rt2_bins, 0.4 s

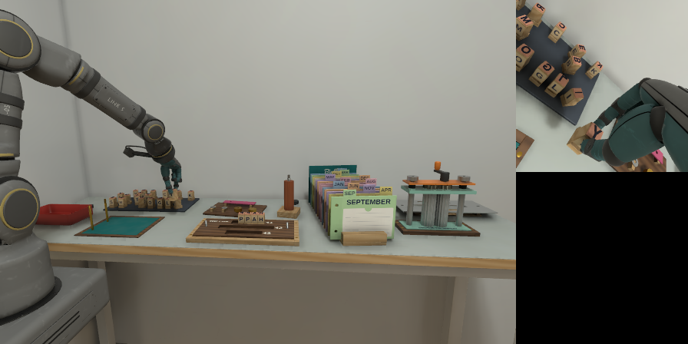R 481 -115 90, 0 0 -100, 99 -15 0, 6, tips 13 26 105, 13 52 106, 6 37 54. Base. Camera -308 -474 292, 98 12 -18, 12 -99 -2

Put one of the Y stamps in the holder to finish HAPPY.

0 102 57 128 128 129 141 255 128 128 128 128 128 128 128 128 128 128 128 128
